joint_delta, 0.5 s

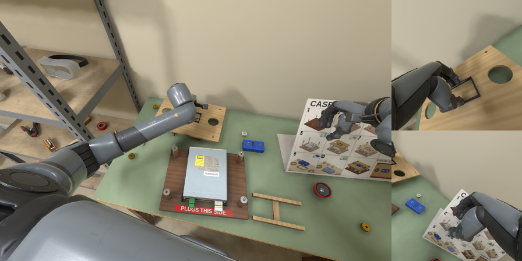R joints 46 89 -54 131 59 -55 52, 544 -237 1083, -2 -1 -100, 98 22 -2, 30, tips 17 24 123, 26 70 124, 6 70 125, -13 40 67. L joints 23 39 -38 96 15 -68 56, 625 229 900, -1 0 -100, -98 -19 1, 36, tips 13 -22 123, 26 -72 124, 6 -78 124, -14 -43 57. Torso joints 747. Base. Camera 121 25 1494, 56 20 -80, 34 -94 0

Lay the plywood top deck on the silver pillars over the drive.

R499500500501498500502501t500500500i500499500m500500500r500500500 L467496485716445299593485t509452476i498524492m500527490r500500500 B500500500
